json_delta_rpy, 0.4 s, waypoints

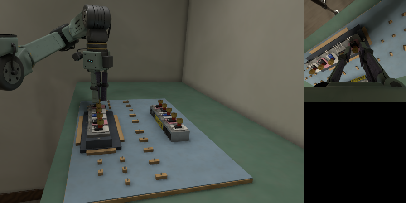R 488 -131 90, -1 0 -100, 79 62 -1, 24. Base. Camera 214 -783 292, 58 76 -29, 80 -60 5

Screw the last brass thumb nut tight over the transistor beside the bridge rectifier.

{"arm": {"position": {"x": 4.0, "y": 22.0, "z": 40.0}, "rotation": {"roll": 0.1, "pitch": 0.0, "yaw": 0.4}}, "base": {"forward": 0.0, "left": 0.1, "turn_left": 0.0}}
